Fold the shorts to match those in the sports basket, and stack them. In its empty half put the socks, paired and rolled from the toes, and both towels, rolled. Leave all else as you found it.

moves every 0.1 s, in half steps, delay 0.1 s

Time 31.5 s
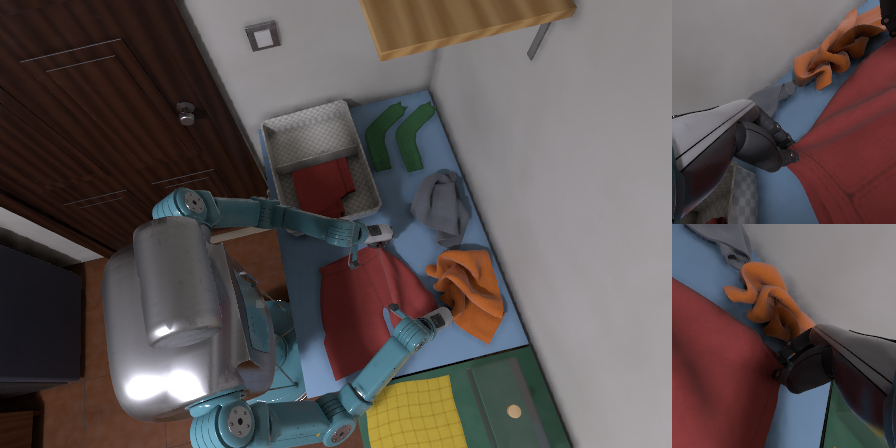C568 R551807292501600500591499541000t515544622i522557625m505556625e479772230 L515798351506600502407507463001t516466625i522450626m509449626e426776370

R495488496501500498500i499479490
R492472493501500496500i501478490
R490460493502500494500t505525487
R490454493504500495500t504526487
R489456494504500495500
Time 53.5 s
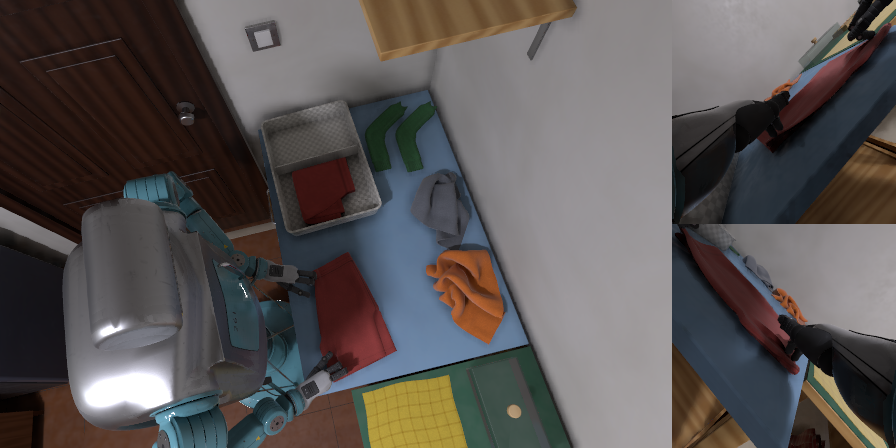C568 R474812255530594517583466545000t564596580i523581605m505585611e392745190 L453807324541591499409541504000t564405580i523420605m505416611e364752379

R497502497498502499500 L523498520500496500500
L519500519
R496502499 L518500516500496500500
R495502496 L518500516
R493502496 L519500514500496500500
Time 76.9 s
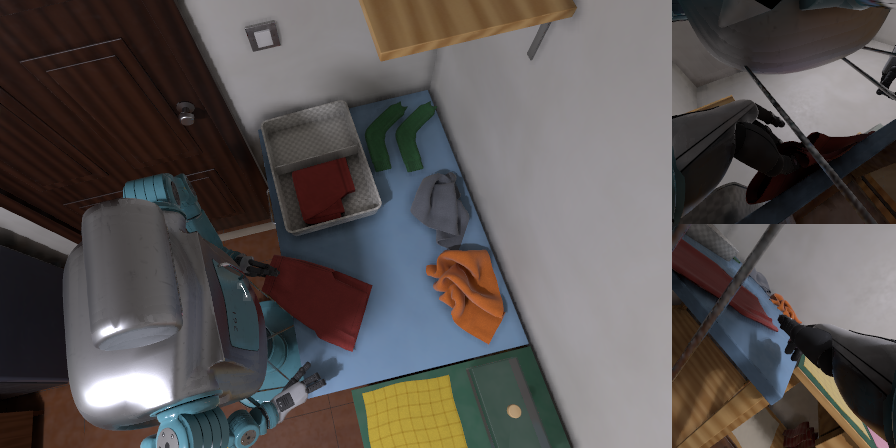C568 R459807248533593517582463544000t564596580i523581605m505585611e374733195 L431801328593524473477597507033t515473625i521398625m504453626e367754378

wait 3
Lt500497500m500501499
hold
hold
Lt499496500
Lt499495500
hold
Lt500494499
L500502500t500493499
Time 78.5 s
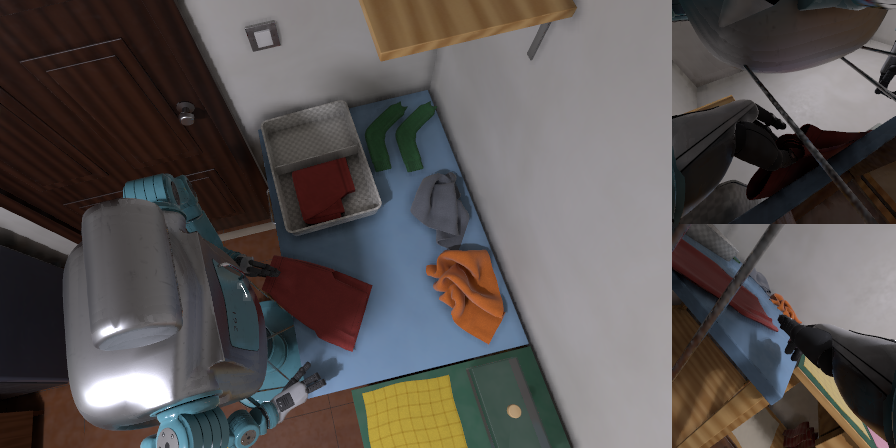C568 R459807248533593517582463544000t564596580i523581605m505585611e374733195 L431803328593524473477597507015t517460623i521411628m505450627e368754377

L500504500t502472486
L498504499t499481490i500504500
L498506499t497479493i500510495
L498506499t497477492i500511494
L500504500t497478491i500511494
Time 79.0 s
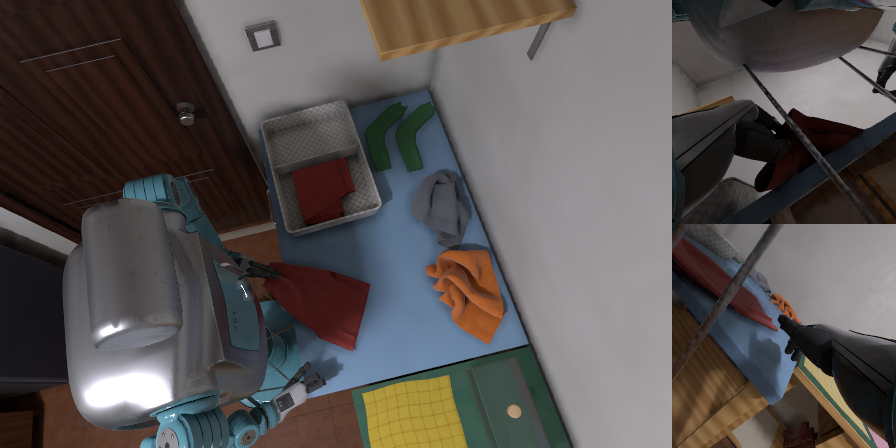C568 R459807248533593517582463544000t564596580i523581605m505585611e374733195 L431804328593524473477597507000t523441619i520425627m504452625e368755376

L500504500t496480490
L499506502t496483490
L497506501
L498504499
L499504497
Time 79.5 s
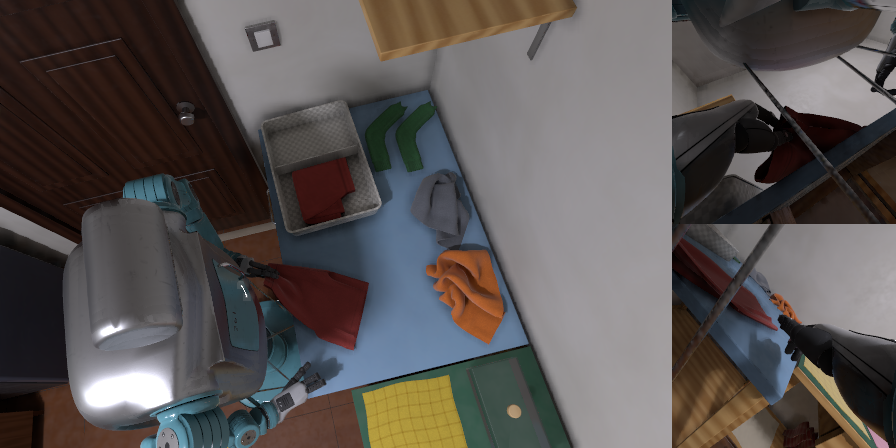C568 R459807248533593517582463544000t564596580i523581605m505585611e374733195 L430805328593524473477597507000t524436618i520421626m505455624e369756375

L498506499
L500506500
L500506500
hold
L497504501
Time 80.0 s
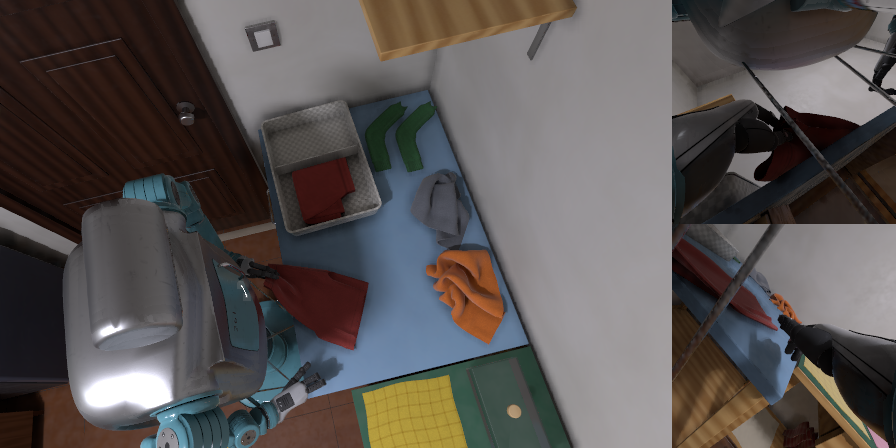C568 R459807248533593517582463544000t564596580i523581605m505585611e374733195 L430807328593524472477597507000t524436618i520421626m505455624e369756373

L498506499
L498506499
L500506500
L500504500
L500504500
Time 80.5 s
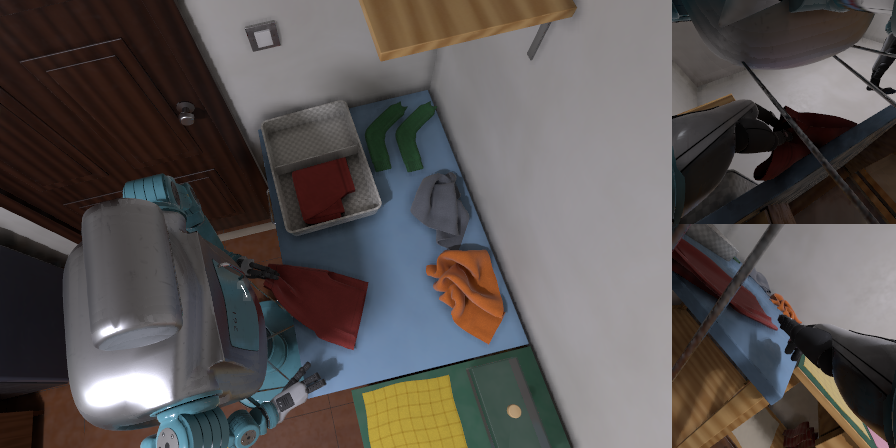C568 R459807248533593517582463544000t564596580i523581605m505585611e374733195 L430808328593524473477597507000t524436618i520421626m505455624e370757372

L498506499
L498506499
L498506499
hold
L500506500
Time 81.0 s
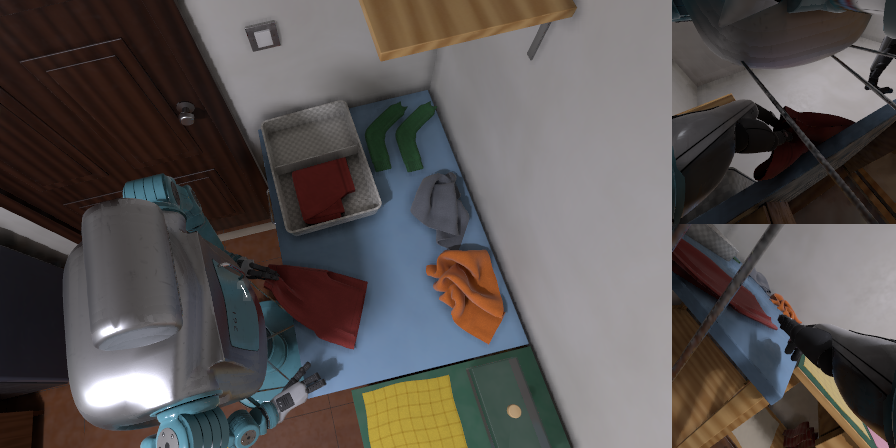C568 R459807248533593517582463544000t564596580i523581605m505585611e374733195 L430809328593524472477597507000t524436618i520421626m505455624e370758371

L499506502
L497506501
hold
L500502500
hold
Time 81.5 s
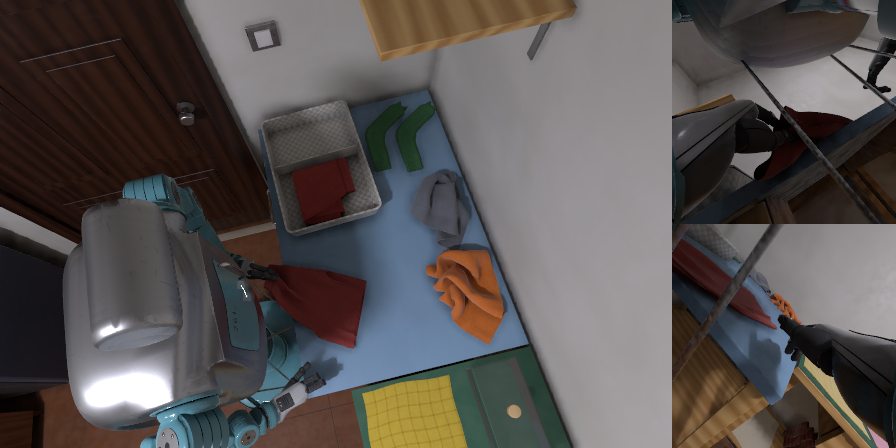C568 R459807248533593517582463544000t564596580i523581605m505585611e374733195 L430811328593524473477597507000t524436618i520421626m505455624e371758369

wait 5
Lm500492500
hold
Lm500492500
Lm500492500
Lm500491500
Lm500490501
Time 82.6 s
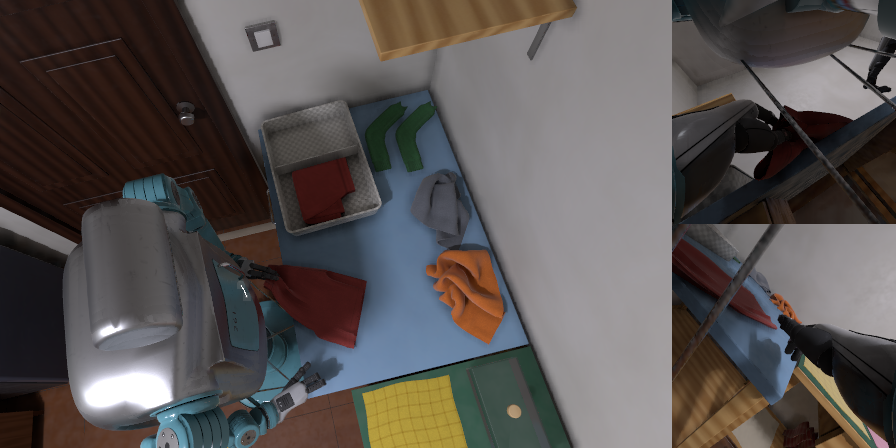C568 R459807248533593517582463544000t564596580i523581605m505585611e374733195 L429811328593524473477597507000t524434617i520420626m504448622e371758369

Lm500489502
Lm500488503
Lm500488502
Lm500488502
hold
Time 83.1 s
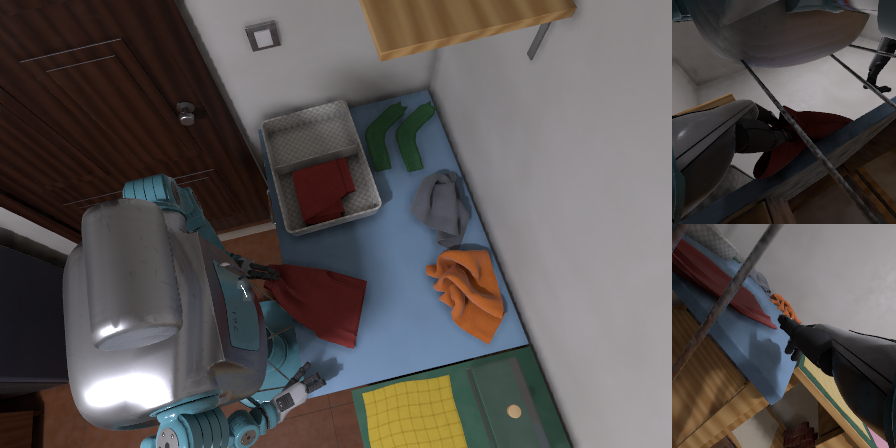C568 R459807248533593517582463544000t564596580i523581605m505585611e374733195 L429811328593524473477597507000t523434617i520420626m504434624e371759369

hold
hold
L500498500t494510502i501518500m500509500
L500494500t491546506i502516500m501506500
L500492500t492548503i502517499m501505500
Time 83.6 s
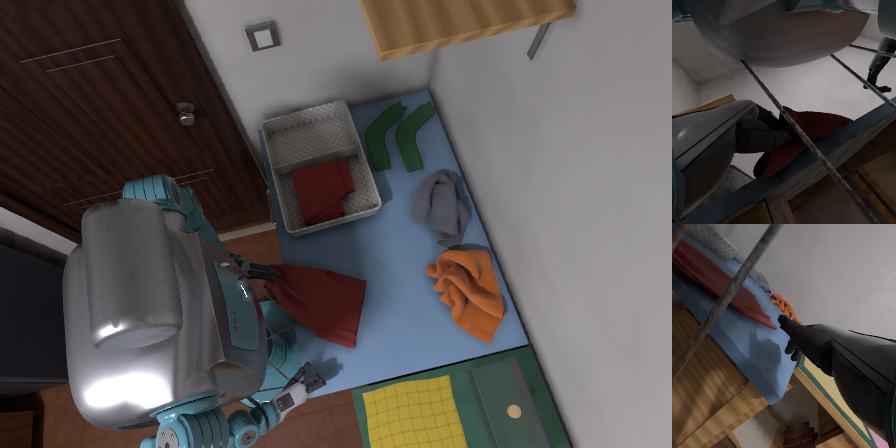C568 R459807248533593517582463544000t564596580i523581605m505585611e374733195 L430810328593524473477597507000t521440619i520424626m504431626e371758370

L500494500t495535500i501511498
L502494501t498517497i500500499m500499500
L502494501i499495500m500498500
L500492500t500502500i499493501
L500492500t500499501
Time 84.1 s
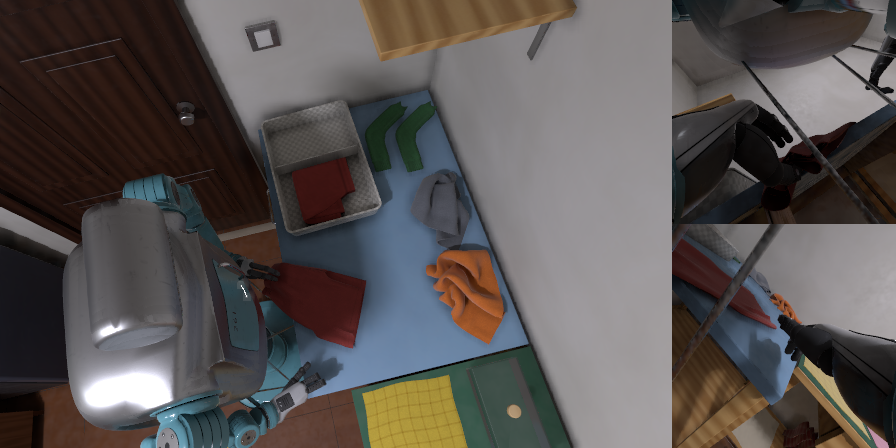C568 R459807248533593517582463544000t564596580i523581605m505585611e374733195 L430808328593524473477597507035t514483621i521434625m505432625e370757372

L499492502t500497502
L502492501t500495502
L502494501t500495502
L500494500t500495502
L500496500t500495501
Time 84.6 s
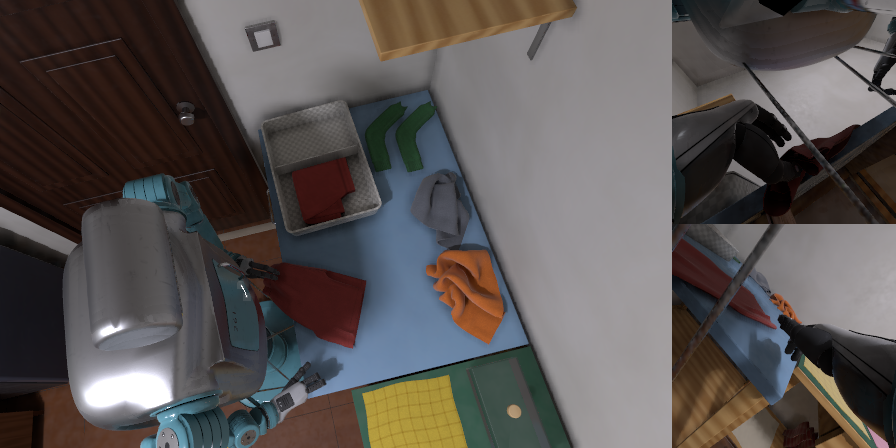C568 R459807248533593517582463544000t564596580i523581605m505585611e374733195 L430807328593524473477597507034t515480623i521431626m505431625e369756373

hold
Lt500497500
Lt500498500
Lt500498500
hold
Lt500499500
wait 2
L500502500t500495500i500506500m500505500
L500504500
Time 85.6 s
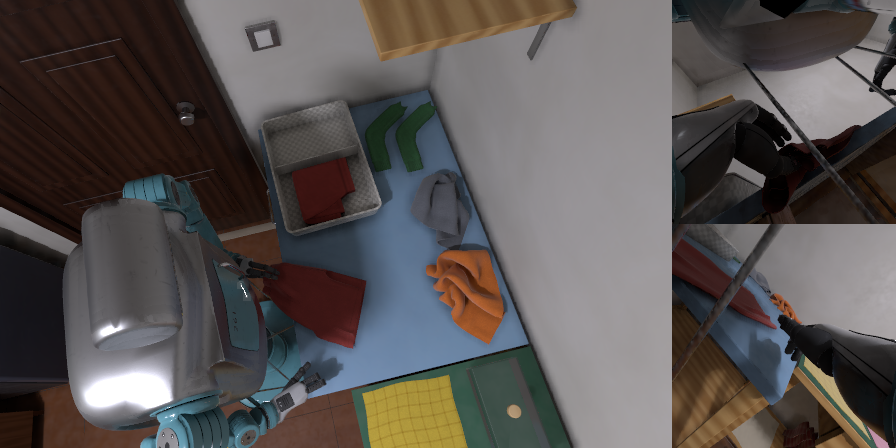C568 R459807248533593517582463544000t564596580i523581605m505585611e374733195 L430806328593524473477597507028t515474624i521431626m505431625e369756374

L500504500i500507500m500505500
L500504500t500496500i500507500m500506500
L500504500t500496500i500507500m500505500
L500504500t499496500i500507500m500506500
L500506500t499496500i500507500m500506500
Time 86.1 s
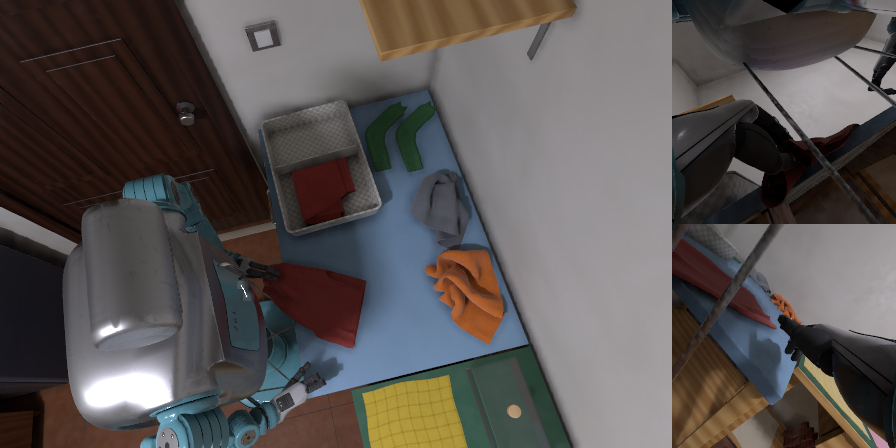C568 R459807248533593517582463544000t564596580i523581605m505585611e374733195 L430807328593524473477597507013t516468624i521441626m505439626e369757373

Lt500495500i500507500m500506500
L503504499t500495500i500508499m500506500
L502504501t500494500i500508498m500506500
L500504500t500493499m500506499
Lt500495499i500504499m500502499
